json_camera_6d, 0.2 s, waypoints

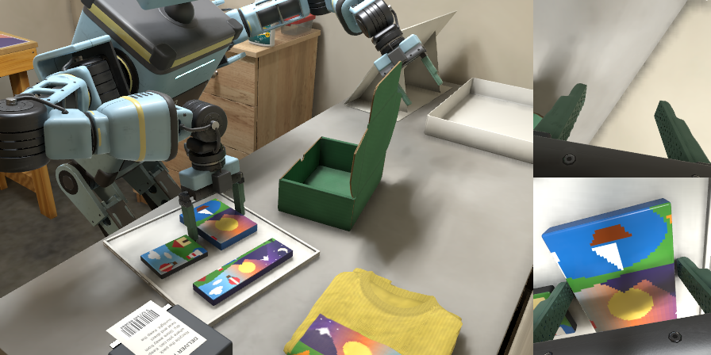R -98 86 999, 9 91 40, 72 -34 61, 109. L 369 -206 1191, 53 84 -6, 74 -50 -45, 72. Base. Camera 591, 3 -87 -49
{"right": {"position": [-0.098, 0.086, 0.999], "rotation": [-0.693, -0.232, 0.683, 0.716, -0.336, 0.612], "gripper": 0.109}, "left": {"position": [0.369, -0.206, 1.191], "rotation": [0.413, -0.197, 0.889, 0.737, -0.501, -0.454], "gripper": 0.072}, "base": [0.000, 0.000, 0.000]}

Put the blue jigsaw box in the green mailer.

{"right": {"position": [-0.098, 0.087, 1.000], "rotation": [-0.698, -0.230, 0.678, 0.710, -0.342, 0.615], "gripper": 0.107}, "left": {"position": [0.370, -0.206, 1.191], "rotation": [0.410, -0.196, 0.891, 0.738, -0.503, -0.450], "gripper": 0.072}, "base": [0.000, 0.000, 0.000]}
